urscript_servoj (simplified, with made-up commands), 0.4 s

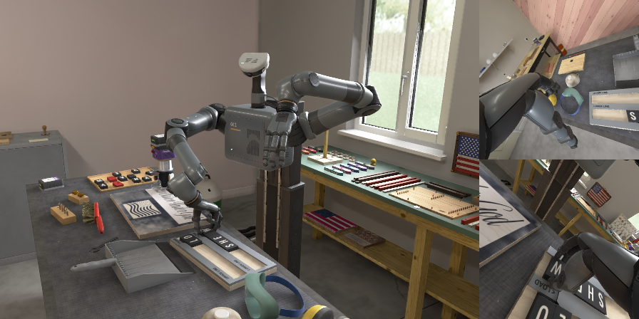R joints 90 9 -87 61 131 -87 -109, 452 124 39, -2 1 -100, -99 13 2, 42, tips 17 17 124, 26 76 124, 6 76 124, -14 43 56. L joints 69 133 -52 116 -77 70 -145, 427 413 358, 0 0 -100, -90 -43 -1, 96, tips 17 13 122, 29 -106 123, 6 -107 125, -18 -107 121. Torso joints 705. Base. Camera 1334 1165 674, -68 -68 -27, -71 71 1
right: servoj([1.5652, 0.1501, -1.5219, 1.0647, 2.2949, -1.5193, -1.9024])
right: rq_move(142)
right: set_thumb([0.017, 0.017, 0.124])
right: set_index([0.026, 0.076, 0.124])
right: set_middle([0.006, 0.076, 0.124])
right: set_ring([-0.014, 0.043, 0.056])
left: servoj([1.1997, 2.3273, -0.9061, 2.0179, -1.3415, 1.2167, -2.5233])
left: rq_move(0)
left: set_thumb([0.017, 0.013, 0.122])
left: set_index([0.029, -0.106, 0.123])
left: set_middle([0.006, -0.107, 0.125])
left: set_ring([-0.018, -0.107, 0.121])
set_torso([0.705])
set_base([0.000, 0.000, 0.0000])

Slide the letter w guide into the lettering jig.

right: servoj([1.5642, 0.1333, -1.5198, 1.0412, 2.2917, -1.5234, -1.9077])
right: rq_move(182)
right: set_thumb([0.017, 0.031, 0.121])
right: set_index([0.026, 0.070, 0.124])
right: set_middle([0.006, 0.070, 0.123])
right: set_ring([-0.013, 0.043, 0.056])
left: servoj([1.1990, 2.3279, -0.9084, 2.0188, -1.3422, 1.2138, -2.5229])
set_base([0.000, 0.000, -0.0003])
